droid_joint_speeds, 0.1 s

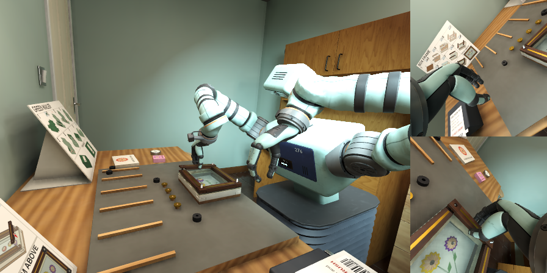R joints 138 47 -102 104 -119 137 -65, 496 -122 891, -4 2 -100, -2 -100 -2, 15, tips 13 25 104, 18 52 106, 4 53 105. L joints 152 90 -102 133 -117 89 -133, 486 199 975, 0 0 -100, -100 0 0, 26, tips 13 -20 104, 18 -59 106, 3 -59 105. Torso joints 87. Base. Camera 783 514 1131, -43 -88 -19, -90 43 5

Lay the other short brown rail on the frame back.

[-0.02, -0.02, 0.01, -0.03, 0.01, -0.02, -0.04, 1.00, 0.000, 0.000, 0.000, 0.000, 0.000, 0.000, 0.000, 0.000, 0.000, 0.00, 0.00, 0.00, 0.00, 0.00, 0.00, 0.00, 0.68, 0.000, 0.000, 0.000, 0.000, 0.000, 0.000, 0.000, 0.000, 0.000, 0.000, 0.000, 0.000, 0.00]
